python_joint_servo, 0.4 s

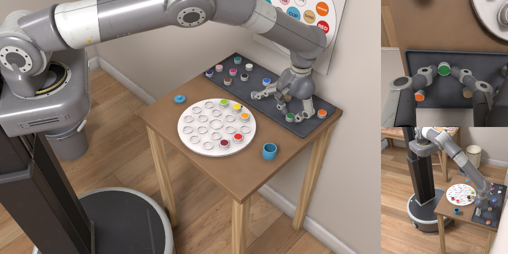R joints 13 73 24 61 -45 62 -123, 758 1 831, -1 2 -100, -49 87 2, 24, tips 0 -26 176, 30 124 158, 0 22 178, -30 124 157. Torso joints 853. Base. Camera 312 -786 1687, 10 69 -72, 98 -21 -7
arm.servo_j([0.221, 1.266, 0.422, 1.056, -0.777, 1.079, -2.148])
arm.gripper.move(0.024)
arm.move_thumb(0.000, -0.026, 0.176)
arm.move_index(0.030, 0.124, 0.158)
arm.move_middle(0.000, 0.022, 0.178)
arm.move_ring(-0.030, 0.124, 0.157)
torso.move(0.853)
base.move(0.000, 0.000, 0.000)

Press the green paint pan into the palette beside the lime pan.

arm.servo_j([0.224, 1.244, 0.424, 1.072, -0.776, 1.086, -2.149])
arm.gripper.move(0.008)
arm.move_thumb(0.000, -0.017, 0.173)
arm.move_index(0.030, 0.111, 0.168)
arm.move_middle(0.000, 0.009, 0.173)
arm.move_ring(-0.030, 0.111, 0.168)
